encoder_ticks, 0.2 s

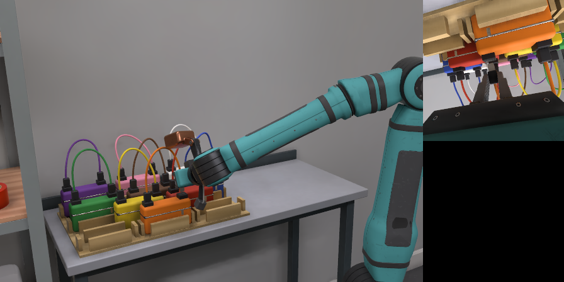R joints -45 -12 128 -73 57 105, 555 244 147, 84 -29 -46, 32 95 0, 19. Base. Camera -441 1145 645, 67 -69 -27, -72 -69 -3
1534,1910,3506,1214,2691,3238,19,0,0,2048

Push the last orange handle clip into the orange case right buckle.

1534,1911,3506,1213,2692,3238,10,0,0,2048
